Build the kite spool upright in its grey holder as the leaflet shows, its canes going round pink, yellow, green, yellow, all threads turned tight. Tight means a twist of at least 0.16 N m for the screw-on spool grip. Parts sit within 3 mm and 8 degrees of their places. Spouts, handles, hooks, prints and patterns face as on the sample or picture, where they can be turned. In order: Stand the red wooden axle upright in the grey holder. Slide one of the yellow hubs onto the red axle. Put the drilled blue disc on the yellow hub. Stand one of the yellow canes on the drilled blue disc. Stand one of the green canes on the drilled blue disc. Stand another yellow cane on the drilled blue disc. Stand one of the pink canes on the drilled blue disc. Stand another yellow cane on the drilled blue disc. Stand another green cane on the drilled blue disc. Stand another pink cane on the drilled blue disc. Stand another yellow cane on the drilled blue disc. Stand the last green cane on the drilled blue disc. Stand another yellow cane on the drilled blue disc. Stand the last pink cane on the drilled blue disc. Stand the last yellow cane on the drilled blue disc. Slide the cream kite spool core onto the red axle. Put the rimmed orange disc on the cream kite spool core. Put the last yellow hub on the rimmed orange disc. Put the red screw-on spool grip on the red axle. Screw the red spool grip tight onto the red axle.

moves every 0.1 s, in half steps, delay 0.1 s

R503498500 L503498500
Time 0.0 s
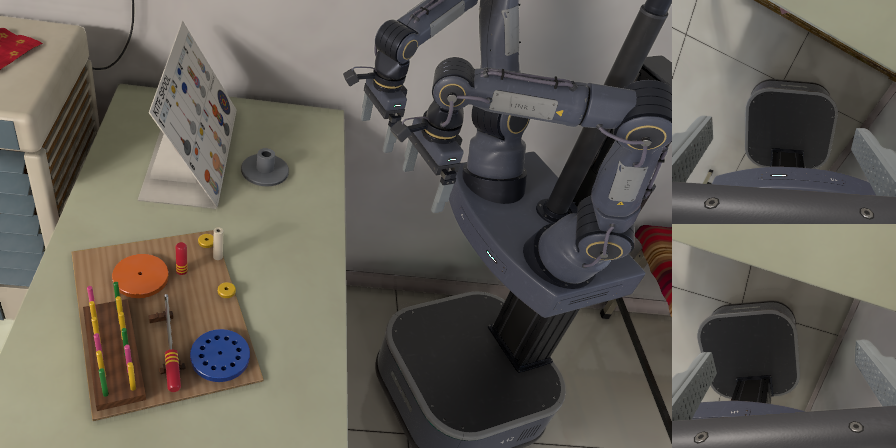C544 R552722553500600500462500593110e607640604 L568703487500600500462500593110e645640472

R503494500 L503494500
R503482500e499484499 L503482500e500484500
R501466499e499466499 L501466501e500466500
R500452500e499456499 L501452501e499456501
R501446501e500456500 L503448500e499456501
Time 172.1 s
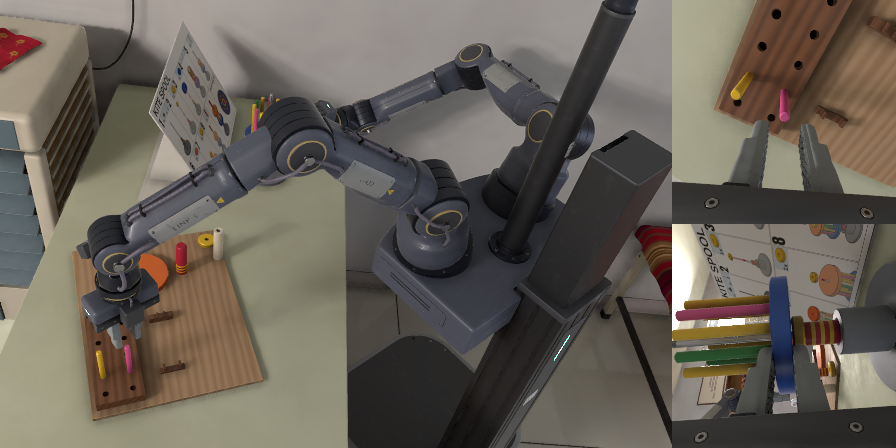C544 R501751584413500451500600500014e616706616 L442747419500600500574500567024e505648443

hold
hold
L503496503
hold
L504496501
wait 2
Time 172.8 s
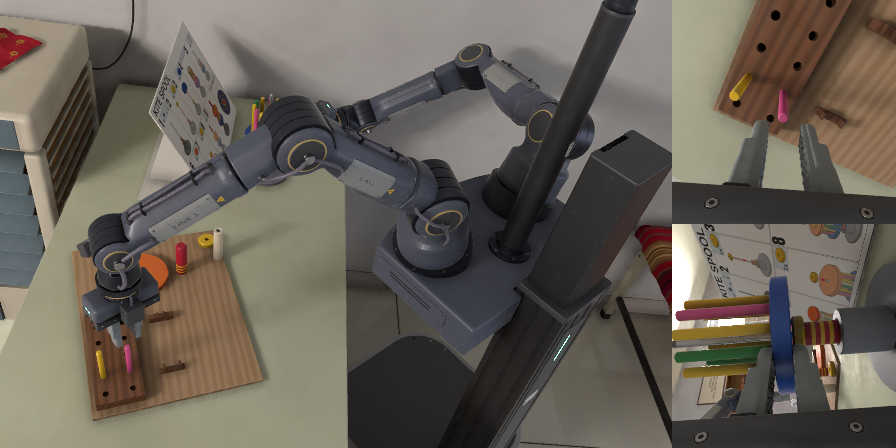C544 R501751584413500451500600500014e616706616 L442747419500600500574500567024e505648444

L500514500
L499530501500502503500
L499538501
L500534500
L503534500500500500500
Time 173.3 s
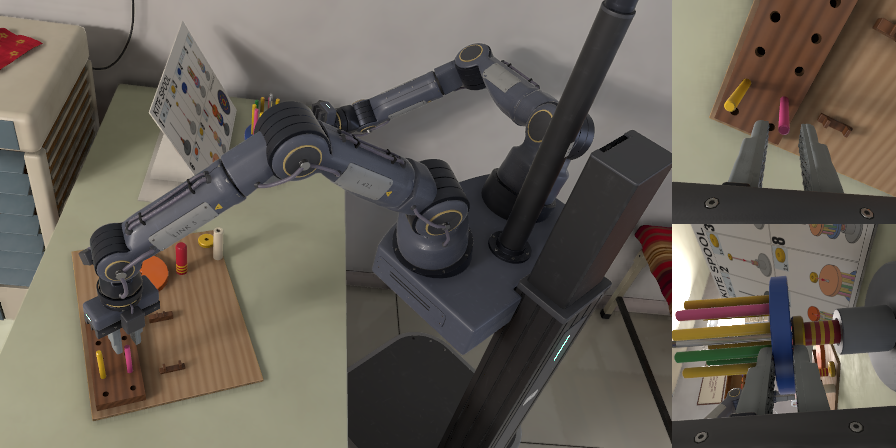C544 R501751584413500451500600500014e616706616 L442754419499600500575501566024e503652443

L503530500
L503518500
hold
hold
L503498500500500500476
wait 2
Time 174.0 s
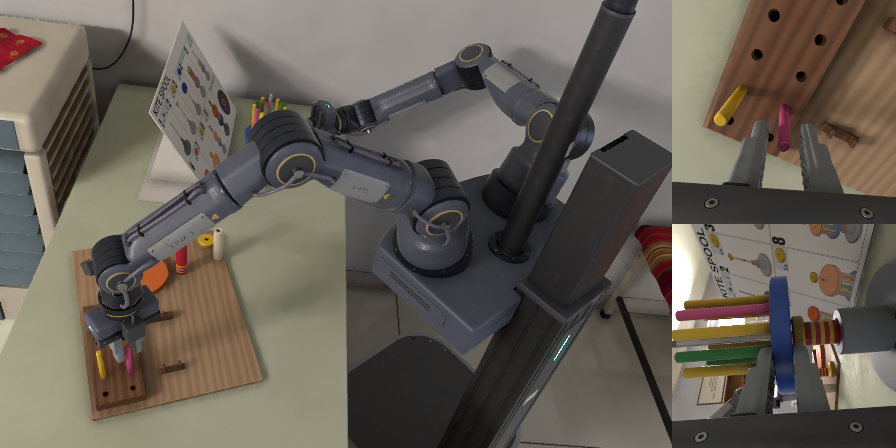C544 R501751584413500451500600500014e616706616 L442758419499600500575500566024e502654443

hold
hold
hold
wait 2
L503472500
L503446503
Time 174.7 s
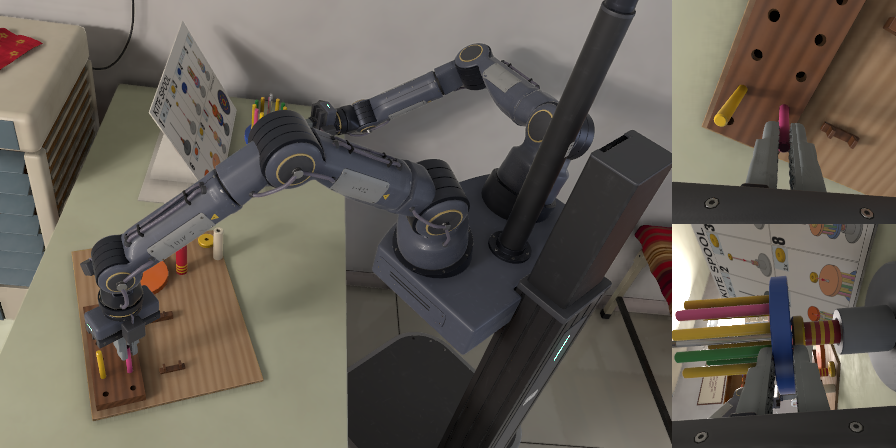C544 R501751584413500451500600500014e616706616 L442758419499600500575500566008e502654443

L509428520500504500500
L519430544500510500500
L529444573500518500500
L538462596500524500500
L542474608500526500500
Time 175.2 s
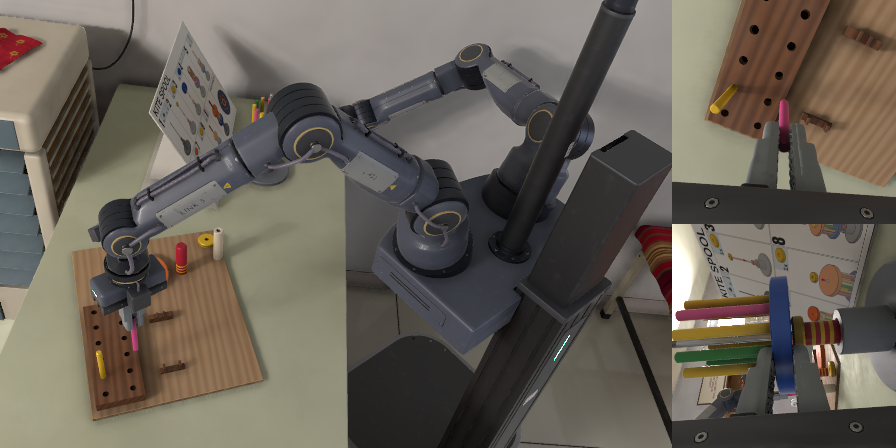C544 R501751584413500451500600500014e616707616 L445744428499600500579501561008e509642447

L542478608500526500500
L542480608501526499500
L542480608501526499500
L542478606500526500500
L544478610500526500500
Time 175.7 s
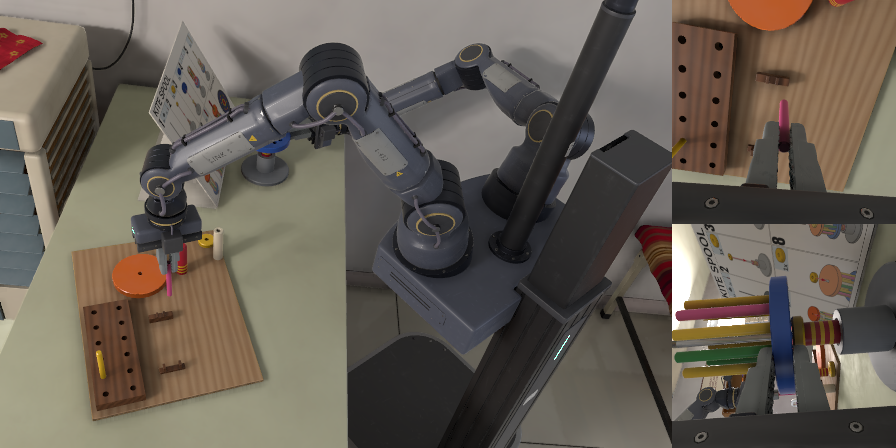C544 R500751584413500451500600500014e616707616 L455738456499600500591501541008e517631455

L544478610500526500500
L542480608500526500500
L541480607500526500500
L541480607501526499500
L541478610501526499500
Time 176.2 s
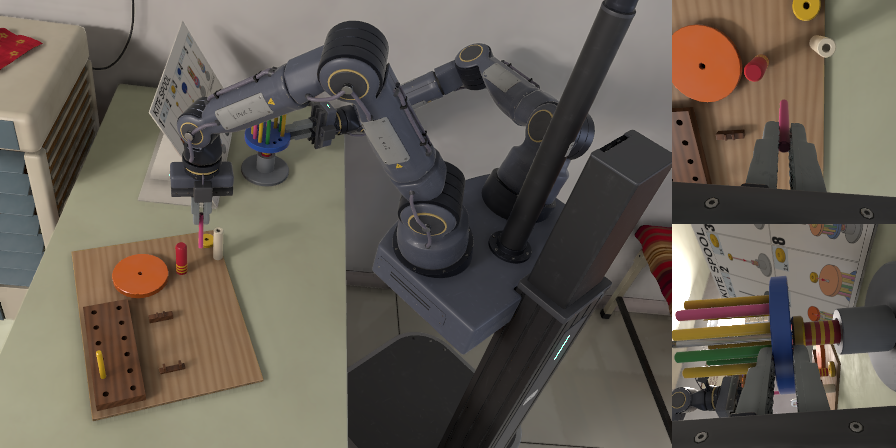C544 R501751584413500451500600500014e616706616 L466733484499600500598501518008e523625461

L544478610500526500500
L544480607500526500500
L542480608500526500500
L539480606500526500500e485510533
L541478610501526499500
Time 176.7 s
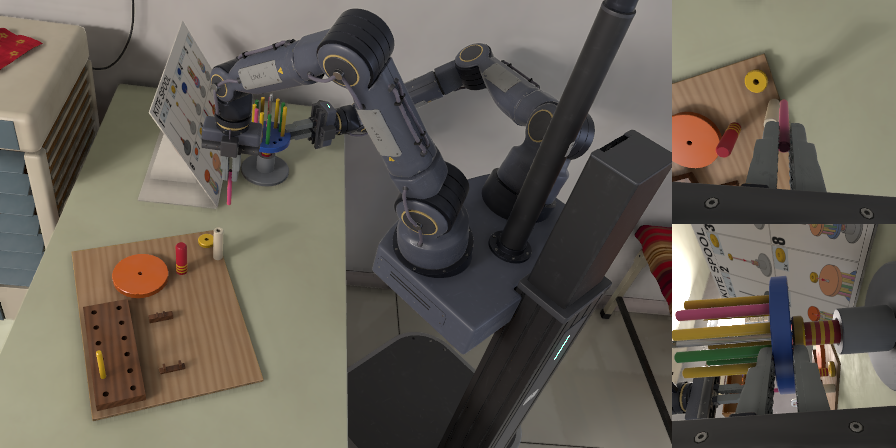C544 R501751584413500451500600500014e616706616 L476728513499600500600501494008e523624469

L541480607501524499500
L541480607501526501500
L541480607501526501500
L542480608500526500500
L541482607500524500500
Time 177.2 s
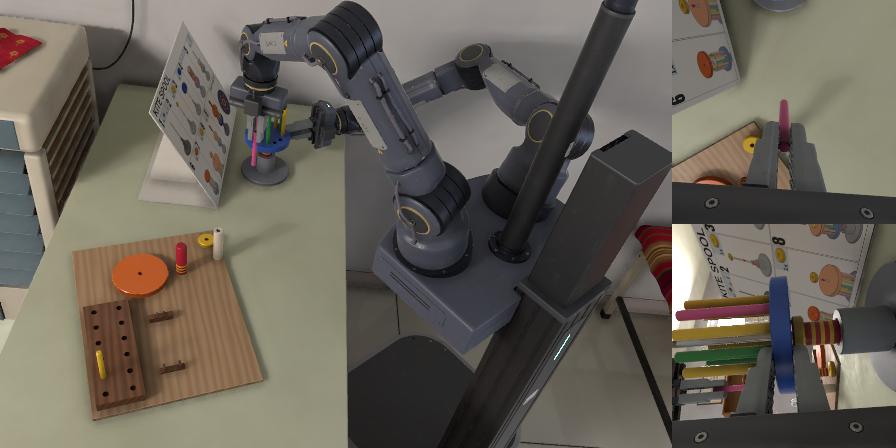C544 R501751584413500451500600500014e616706616 L486723542499600500596501471008e520627480

L541486604500522500500
L538500593500518500500
L532514582501510499500
L526522568503504500500
L522524555
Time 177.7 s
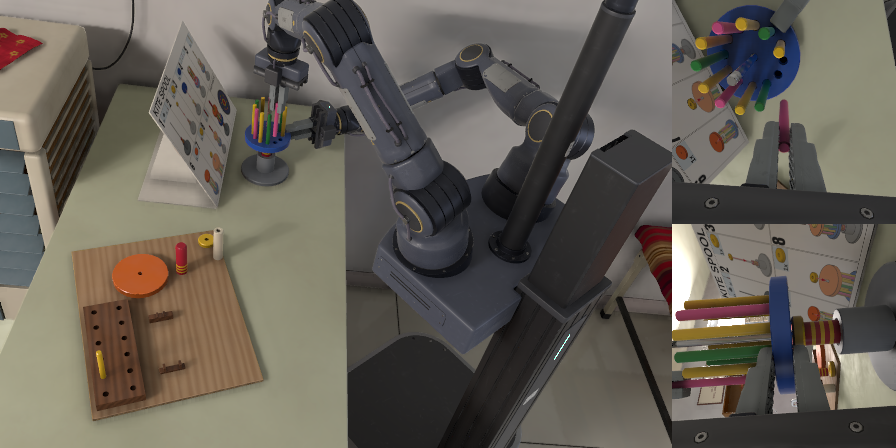C544 R501751584413500451500600500014e616706616 L496722567500600500589500455008e518634498

L515516531
hold
hold
hold
hold
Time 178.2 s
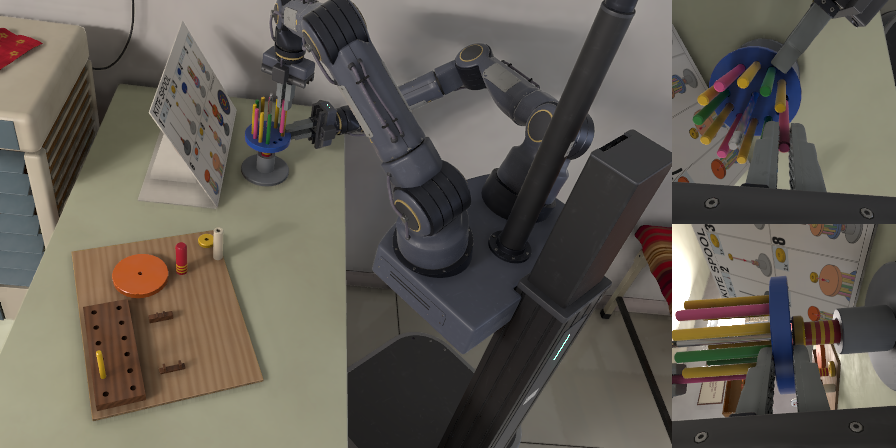C544 R501751584413500451500600500014e617706616 L499726575500600501589501455008e518637504

hold
hold
L500500497
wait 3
L501512499
L503524497499500499500
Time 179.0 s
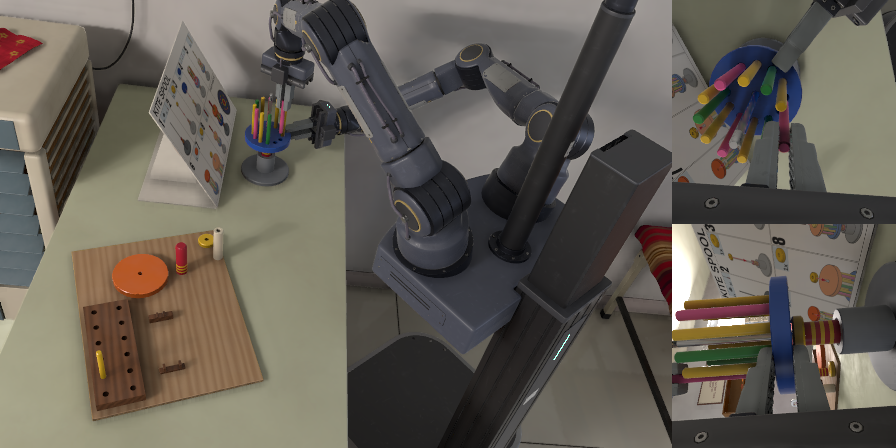C544 R501751584413500451500600500014e617706616 L499726575500600501589501455008e517637504

L503526497
L501522499
L501518499
L501516499
L501516499
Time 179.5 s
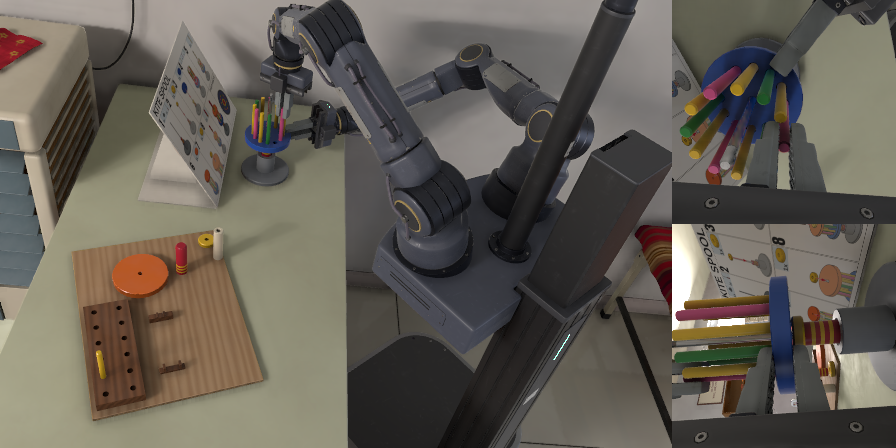C544 R501751584413500451500600500014e616706616 L499732575500600500589500455008e516639506

L501516499
L501512499
hold
hold
L501498499
hold
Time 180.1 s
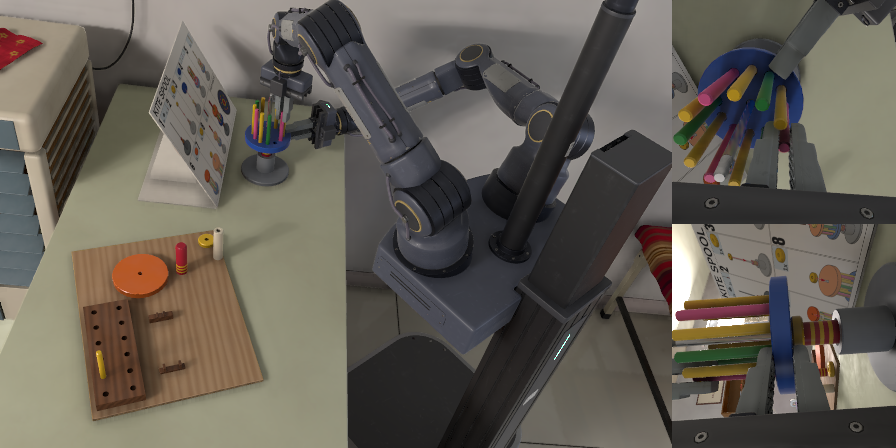C544 R501751584413500451500600501014e616707616 L499734575500600500589500455008e516640506

hold
hold
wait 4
L501498499500500500516
hold
hold
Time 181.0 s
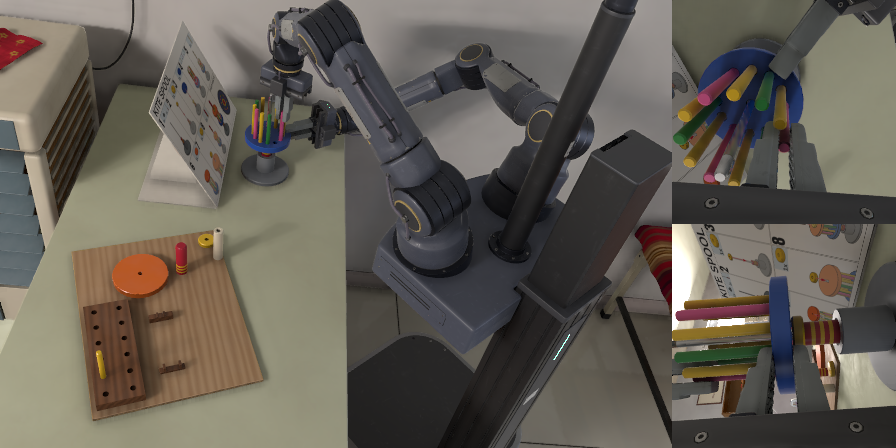C544 R501751584413500451500600500014e616706616 L499734575500600500589500455008e516640506

hold
hold
hold
L501494499
L501474499
L500452494
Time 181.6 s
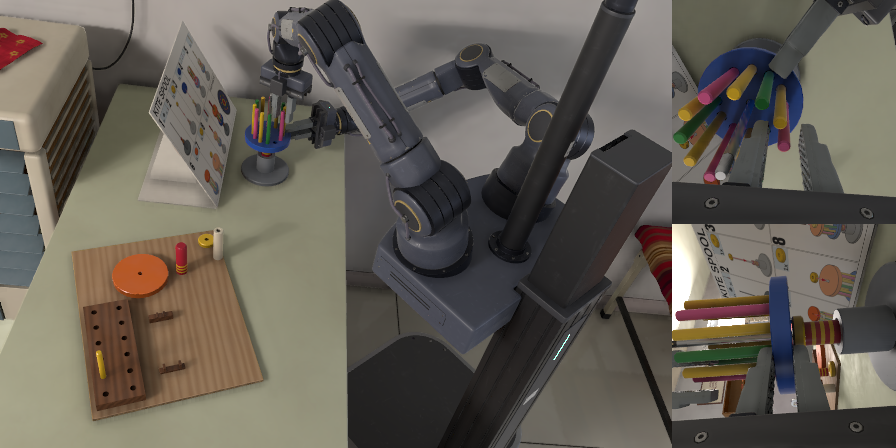C544 R501751584413500451500600500014e617706616 L499733575501600500589499455024e516640506

L494440477500498500500
L485442458501496501500
L472470428500492500500
L462496407500488500500
L456514396500488500500
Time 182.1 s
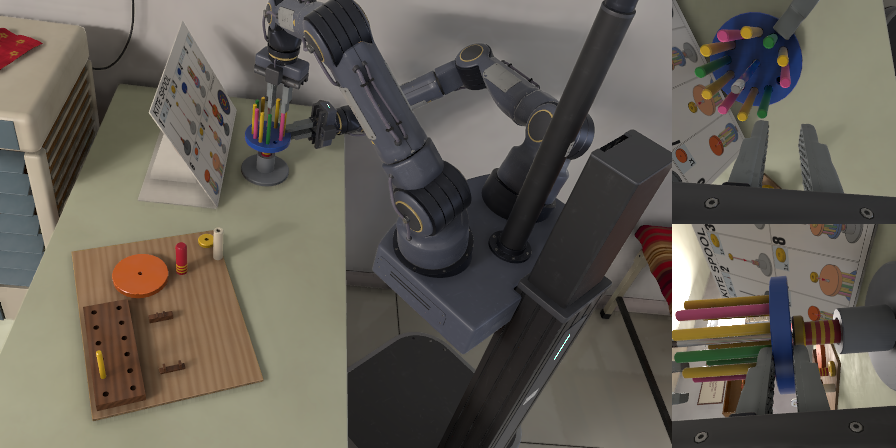C544 R501751584413500451500600500014e616706616 L494722564500600500591500458024e518633497

L458516397500488500500
L458516397500488500500
L459516399500488500500
L459516396499488501500
L459516396497488500500
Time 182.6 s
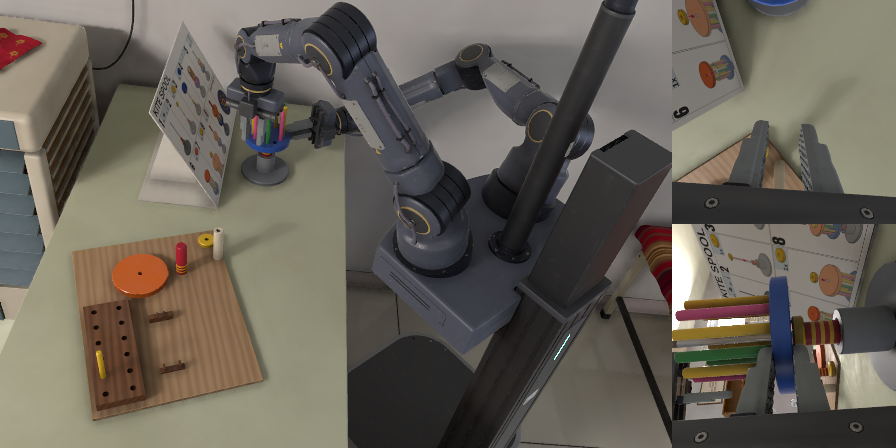C544 R501751584413500451500600500014e616706616 L483727537500600501595500469024e518629480

L459514399499488499500
L458514400500488500500
L459514399500488500500
L459516396500486500500
L459514396499486501500
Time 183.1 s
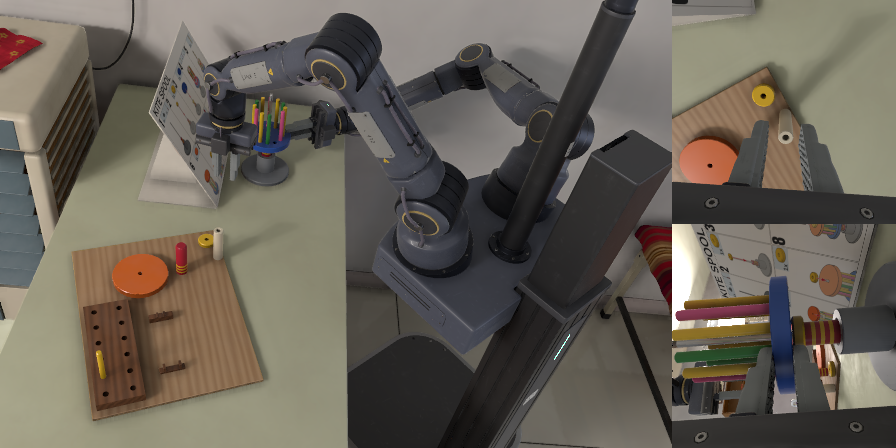C544 R501751584413500451500600500014e616707616 L471731511501600500598499479024e520627469

L459514399499488501500
L459514401500490500500
L459516399500488500500
L459516396499488501500
L459516396499488501500
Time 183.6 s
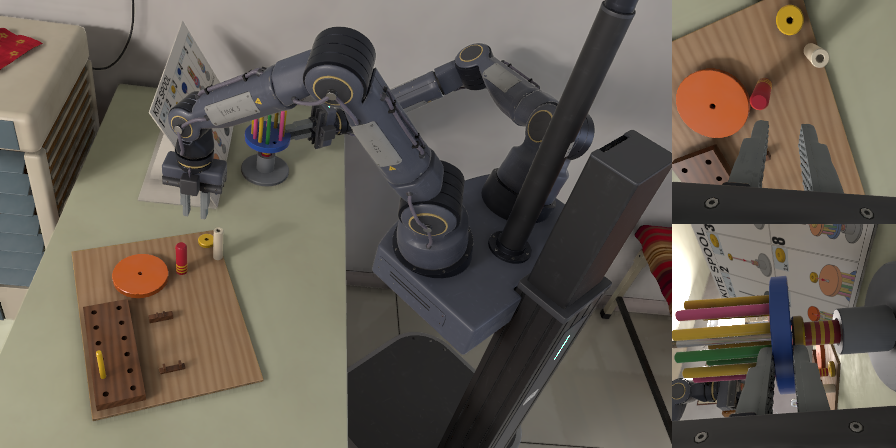C544 R501751584413500451500600500014e616707616 L460735484501600500600499491024e518629461

L458514397500488500500
L458514400501488501500
L461516400501488501500
L461516397499486501500
L461514400499486501500
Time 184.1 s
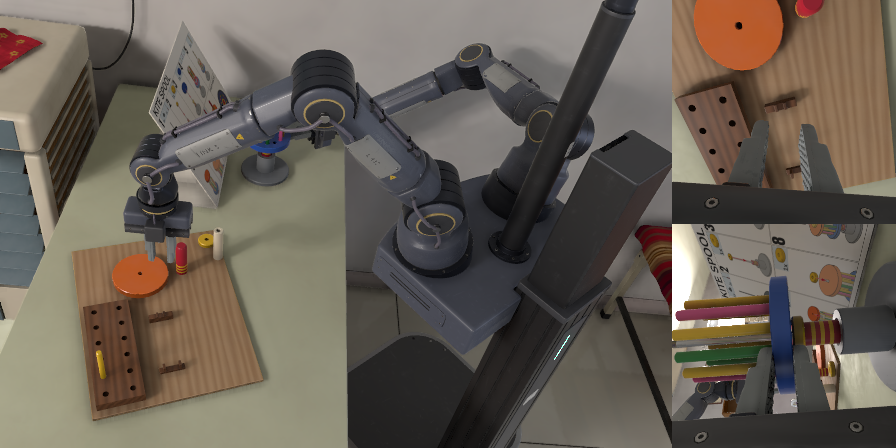C544 R501751584413500451500600500014e616707616 L449740457500600501600500501024e513635454

L459514401499488501500
L459514399500488500500
L459514399500488500500
L461514400499488501500
L462514401499488501500
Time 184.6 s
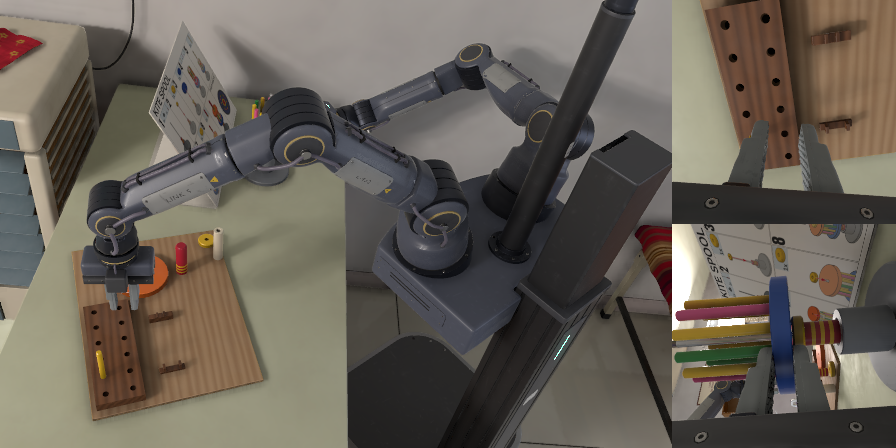C544 R500751584413500451500600500014e616707616 L437744431501600500599499513024e505647446

L469512420499490501500
L477508438500492500500
L488502466
hold
hold
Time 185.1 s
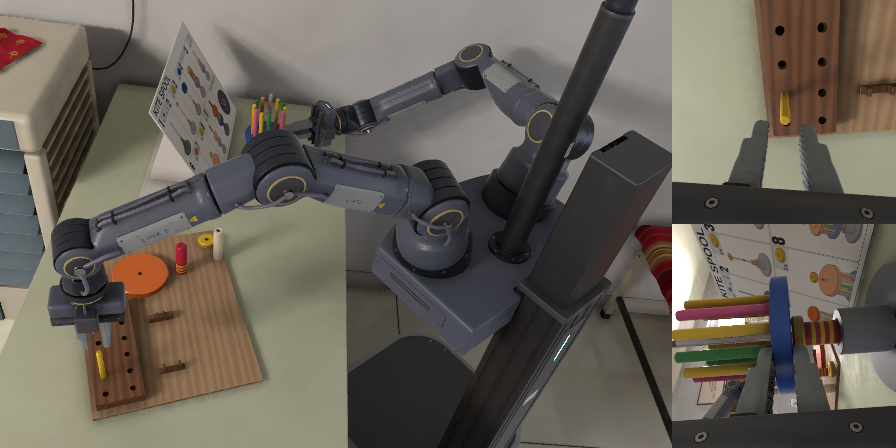C544 R500751584413500451500600500014e616707616 L430747415501600500598499520024e500661440

hold
hold
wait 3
L504512501
L504528501500500503500
L506538500
